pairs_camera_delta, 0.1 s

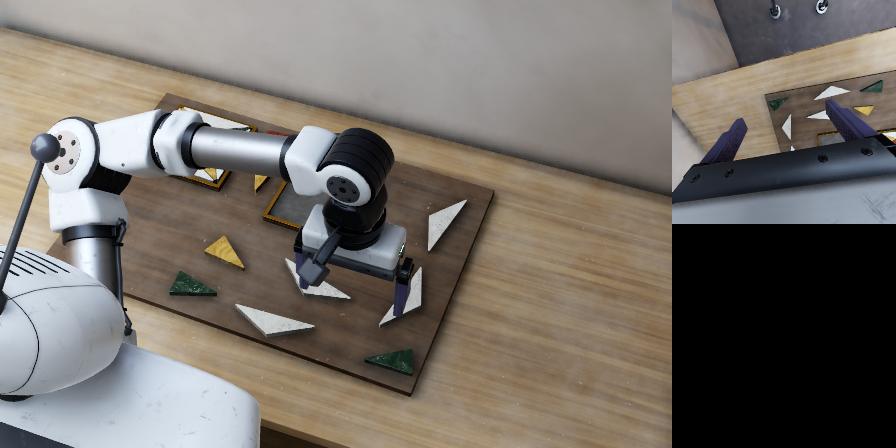R 20 82 1236, -1 63 77, -94 -26 21, 110. Base. Camera 1279, 1 -64 -77

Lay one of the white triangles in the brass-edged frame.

position x=-1 y=-1 z=+2 rotation rx=-0.2 ry=+0.1 rz=-0.1 | base forward=+23 left=+22 turn_left=+0.0
